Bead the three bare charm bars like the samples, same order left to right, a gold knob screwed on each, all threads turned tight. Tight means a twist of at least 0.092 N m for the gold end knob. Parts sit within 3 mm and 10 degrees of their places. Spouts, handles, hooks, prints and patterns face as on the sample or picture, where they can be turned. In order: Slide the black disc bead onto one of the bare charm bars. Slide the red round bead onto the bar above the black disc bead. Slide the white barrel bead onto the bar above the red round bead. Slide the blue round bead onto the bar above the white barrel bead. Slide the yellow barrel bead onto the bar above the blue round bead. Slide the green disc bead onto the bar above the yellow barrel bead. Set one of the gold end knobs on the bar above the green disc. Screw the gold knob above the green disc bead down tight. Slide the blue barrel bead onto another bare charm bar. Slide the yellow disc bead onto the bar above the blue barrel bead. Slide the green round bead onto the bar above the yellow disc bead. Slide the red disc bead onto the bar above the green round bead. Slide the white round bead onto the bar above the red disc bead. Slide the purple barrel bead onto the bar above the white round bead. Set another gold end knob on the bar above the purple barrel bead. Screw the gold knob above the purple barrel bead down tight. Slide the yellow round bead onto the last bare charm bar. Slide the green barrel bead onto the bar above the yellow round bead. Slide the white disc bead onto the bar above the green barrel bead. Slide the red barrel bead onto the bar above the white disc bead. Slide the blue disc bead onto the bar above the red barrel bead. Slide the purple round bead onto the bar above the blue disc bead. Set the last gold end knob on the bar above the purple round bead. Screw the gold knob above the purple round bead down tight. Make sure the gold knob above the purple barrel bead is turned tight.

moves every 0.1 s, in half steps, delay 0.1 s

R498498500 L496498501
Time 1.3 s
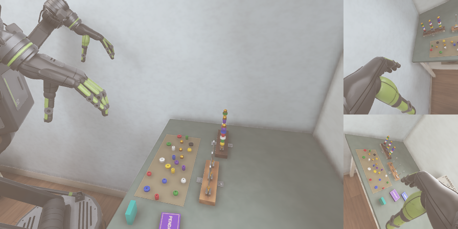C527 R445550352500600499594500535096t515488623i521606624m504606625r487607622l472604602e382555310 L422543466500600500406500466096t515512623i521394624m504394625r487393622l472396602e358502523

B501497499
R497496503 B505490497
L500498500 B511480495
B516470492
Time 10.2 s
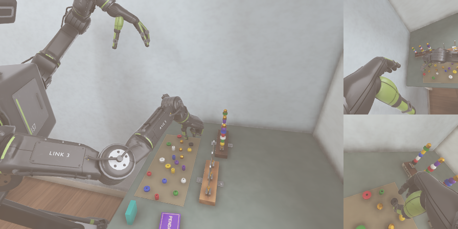C527 R518625433492599515591501542013t515527625i515567625m506543574r490540566l479539559e461589350 L464528442500600500403500477096t515512623i521394624m504394625r487393622l472396602e397508494

R499506498
R500506496
R499508496
R499508496
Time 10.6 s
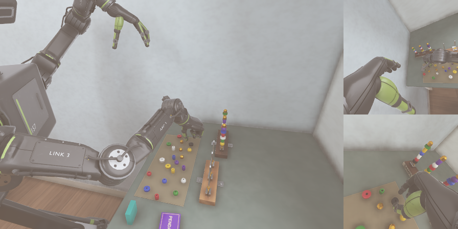C527 R518627433492599515591501542013t515527625i515567625m506543574r490540566l479539559e461589350 L464528442500600500403500477096t515512623i521394624m504394625r487393622l472396602e397508494

R499506496
R499506496
R499508498
R499508498
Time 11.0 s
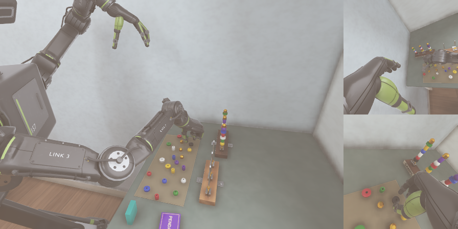C527 R518629433492599515591501542013t515527625i515567625m506543574r490540566l479539559e460590350 L464528442500600500403500477096t515512623i521394624m504394625r487393622l472396602e397508494

R499508498
R499508498
R497508499
R497508499
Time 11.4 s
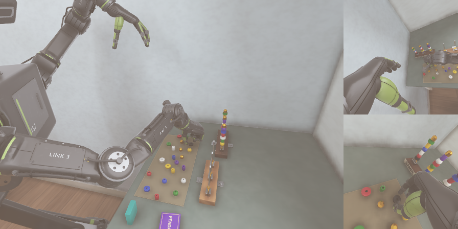C527 R519631433492599515591501542013t515527625i515567625m506543574r490540566l479539559e460591350 L464528442500600500403500477096t515512623i521394624m504394625r487393622l472396602e397508494

R497508497
R499508496
R499508498
R499498498
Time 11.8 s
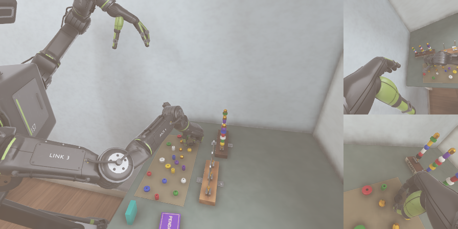C527 R519633433493599515591500542014t515526625i515567625m506543574r490540566l479539559e459591350 L463528442500600500403500477096t515512623i521394624m504394625r487393622l472396602e397508494

hold
R499498498
hold
Rt501500499
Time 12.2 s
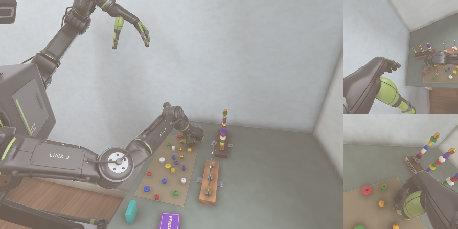C527 R519633433492599515591501542014t515526625i515567625m506543574r490540566l479539559e459591350 L464528442500600500403500477096t515512623i521394624m504394625r487393622l472396602e397508494

hold
Rt500506500i500496500
Rt500504500i500495500
Rt500504500i501495500
Rt500501500i500498500
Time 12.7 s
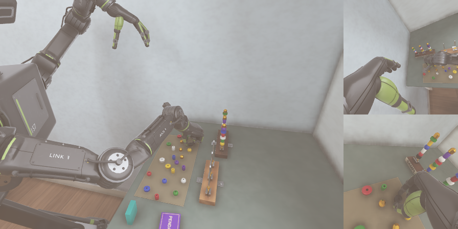C527 R519633433492599515591501542009t515529624i515564626m506543574r490540566l479539559e459591350 L464528442500600500403500477096t515512623i521394624m504394625r487393622l472396602e397508494

Rt500504499i500497499m500500499r500500498l500500499
Rm500500497r500500497l500500498
Rt500505499i500496499
Rm500500497r500500498l501501498
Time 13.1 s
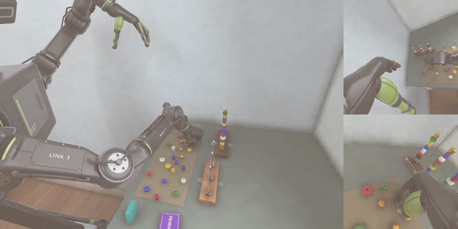C527 R519633433492599515591501542009t515530624i515563626m506544572r490540564l478539558e459591350 L464528442500600500403500477096t515512623i521394624m504394625r487393622l472396602e397508494

hold
R499496496
R500474496
R501444491
R505420479
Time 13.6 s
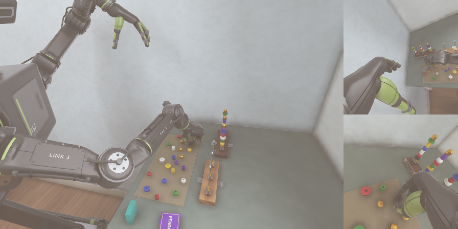C527 R519628432492599515591500542008t515530624i515563626m506544570r490540563l479540557e460589349 L464528442500600500403500477096t515512623i521394624m504394625r487393622l472396602e397508494

R512412463
R519412448
R524416438
R527424430
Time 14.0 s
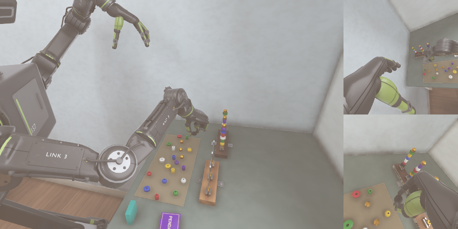C527 R523609422493599515591500542008t515530624i515563626m506544570r490540563l479540557e465583342 L464528442500600500403500477096t515512623i521394624m504394625r487393622l472396602e397508494

R530430427500502500500
R531438422e514466452
R531446418
R530458420501500502500
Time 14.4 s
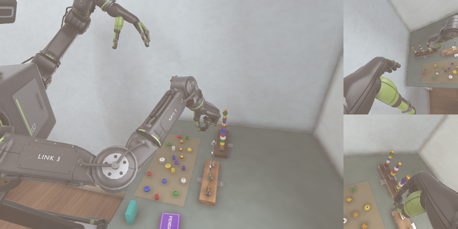C527 R530596406493599515591500541008t515530624i515563626m506544570r490540563l479540557e468576331 L464528442500600500403500477096t515512623i521394624m504394625r487393622l472396602e397508494

R527472430
R519484448
R510492470
R504498488
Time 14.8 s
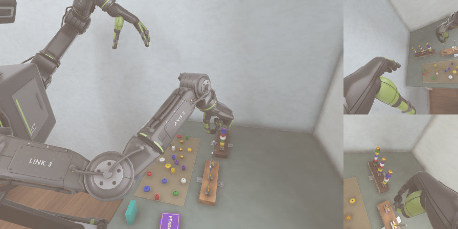C527 R534592394492598516591501541008t515530624i515563626m506544570r490540563l479540557e468574325 L464528442500600500403500477096t515512623i521394624m504394625r487393622l472396602e397508494

R500498496
hold
hold
R497498499
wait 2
R496500501
hold
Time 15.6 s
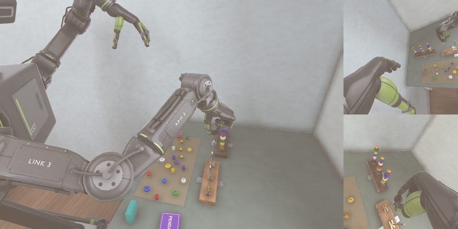C527 R535592394492598516591501541008t515530624i515563626m506544570r490540563l479540557e468574325 L464528442500600500403500477096t515512623i521394624m504394625r487393622l472396602e397508494

hold
hold
R500514500
R503530501
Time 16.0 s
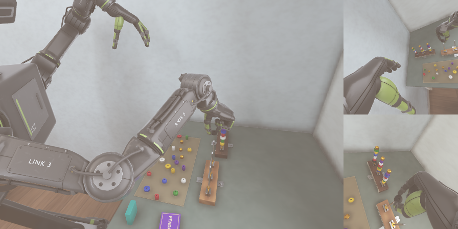C527 R535594394492598516591500541008t515530624i515563626m506544570r490540563l479540557e468575325 L464528442500600500403500477096t515512623i521394624m504394625r487393622l472396602e397508494

R500532500
R498520501
R497516499
R497516499
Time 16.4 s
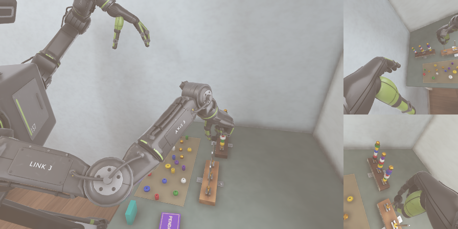C527 R535600394492598516591501541008t515530624i515563626m506544570r490540563l479540557e467578325 L464528442500600500403500477096t515512623i521394624m504394625r487393622l472396602e397508494

R497534499
R499558498
R499582498i500496499m500500499r500501499l500500499
R497588499i501496499
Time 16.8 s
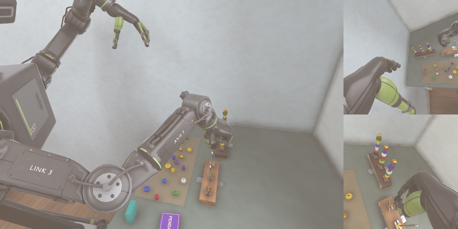C527 R535612394492598516591501541006t515532624i515562626m506544570r490541563l479540556e465584325 L464528442500600500403500477096t515512623i521394624m504394625r487393622l472396602e397508494

R497568499
R497538499t500501500i500497500
R497514499i500499500
Rt500499500i500501500
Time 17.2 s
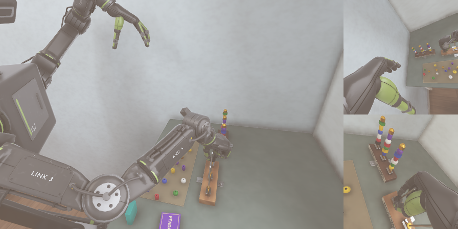C527 R535622395492598516591500541007t515532624i515562626m506544569r490541562l479540556e463589325 L464528442500600500403500477096t515512623i521394624m504394625r487393622l472396602e397508494

Rt500497500i500503500
Rt500496500i500504500
hold
Rm500500501r500499501l500500501
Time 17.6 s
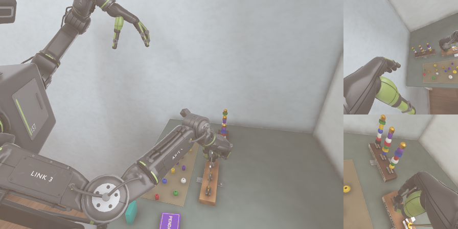C527 R535622394492598516591501541012t515528624i516566626m506544569r490541562l479540556e463589325 L464528442500600500403500477096t515512623i521394624m504394625r487393622l472396602e397508494

R497496499t500499500m500500502r500500502l500500502
Rm500499503
Rt500499500m500500502r500500502l500500502
Rm500500502
Rm500501502r500499502
Rl500499501
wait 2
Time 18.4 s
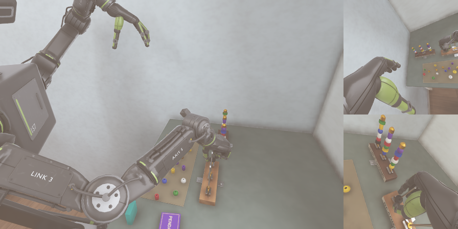C527 R535622394492598516591501541014t515527624i516567626m506544574r491540566l478539559e462589325 L464528442500600500403500477096t515512623i521394624m504394625r487393622l472396602e397508494

R497464499
R497430499i500497499e516466498
R498404501t500501500i499498499
R493396498
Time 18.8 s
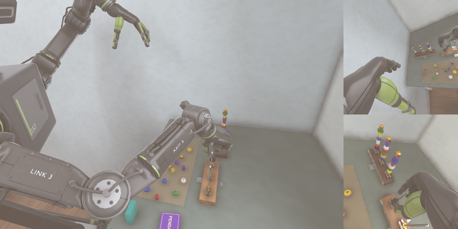C527 R535610394493598516591500541013t515527624i515565625m506544574r491540566l478539559e465583324 L464528442500600500403500477096t515512623i521394624m504394625r487393622l472396602e397508494

R469400497
R441420492t500501500
R415450491
R400478489
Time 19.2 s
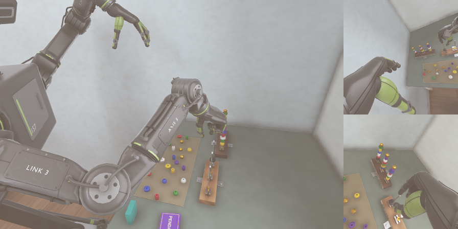C527 R524593393493599516591500541011t515528624i515565625m506544574r491540566l478539559e466579319 L464528442500600500403500477096t515512623i521394624m504394625r487393622l472396602e397508494

R391502488
R391518488e477530455
R393532489501500502500e475530456
R396542490
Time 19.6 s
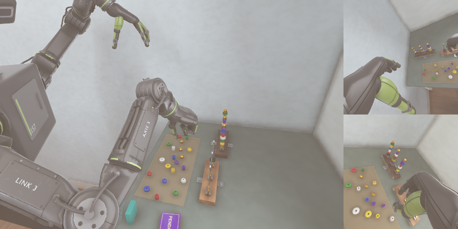C527 R501596391494599516591499541011t515528624i515565625m506544574r491540566l478539559e461586309 L464528442500600500403500477096t515512623i521394624m504394625r487393622l472396602e397508494

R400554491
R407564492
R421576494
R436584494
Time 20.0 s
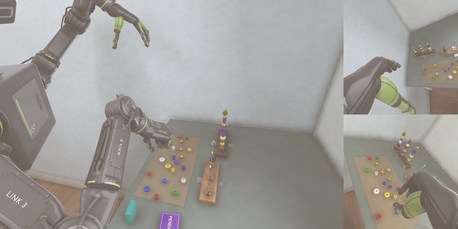C527 R482609389493598516591500540011t515528624i515565625m506544574r491540566l478539559e453595303 L464528442500600500403500477096t515512623i521394624m504394625r487393622l472396602e397508494

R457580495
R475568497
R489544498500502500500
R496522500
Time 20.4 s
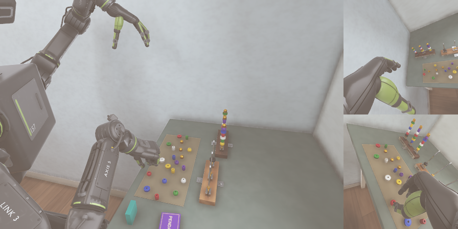C527 R475624388493598516592500540011t515528624i515565625m506544574r491540566l478539559e446602299 L464528442500600500403500477096t515512623i521394624m504394625r487393622l472396602e397508494

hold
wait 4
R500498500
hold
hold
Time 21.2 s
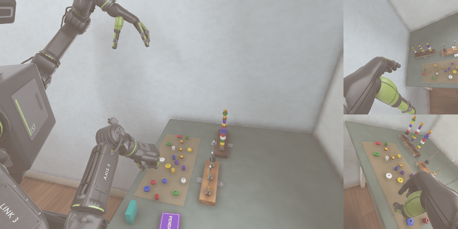C527 R476625388493598516592500540011t515528624i515565625m506544574r491540566l478539559e446603299 L464528442500600500403500477096t515512623i521394624m504394625r487393622l472396602e397508494

hold
R502496489500512500500
R507494478500524500500
R508494476500528500500
R507494478500530500500
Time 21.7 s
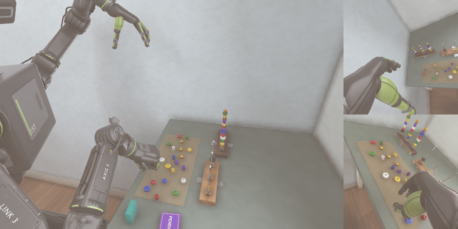C527 R477625386495598517596500529011t515528624i515565625m506544574r491540566l478539559e445603299 L464528442500600500403500477096t515512623i521394624m504394625r487393622l472396602e397508494

R504494482500530500500
R504496482498530501500e504502511
R506496481498530501500
R506498481500530500500
